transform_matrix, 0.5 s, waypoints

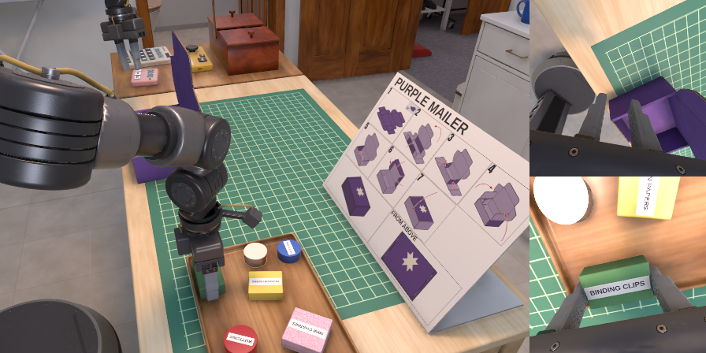R 443 -492 21, 0 0 -100, -22 -98 0, 74. L 535 194 162, 0 -22 -97, 65 -74 17, 29. Base. Camera 259 -1010 624, 41 70 -58, 86 -50 0
right matrix: 0.975 -0.221 -0.002 0.443 -0.221 -0.975 0.000 -0.492 -0.002 0.001 -1.000 0.021; gripper: 0.074
left matrix: 0.759 0.652 -0.004 0.535 0.635 -0.740 -0.222 0.194 -0.148 0.166 -0.975 0.162; gripper: 0.029
base: 0.000 0.000 0.000

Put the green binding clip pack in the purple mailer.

right matrix: 0.962 -0.273 -0.003 0.444 -0.273 -0.962 0.000 -0.483 -0.003 0.001 -1.000 0.059; gripper: 0.063
left matrix: 0.759 0.652 -0.004 0.534 0.635 -0.740 -0.222 0.194 -0.148 0.166 -0.975 0.162
base: 0.000 0.000 0.001
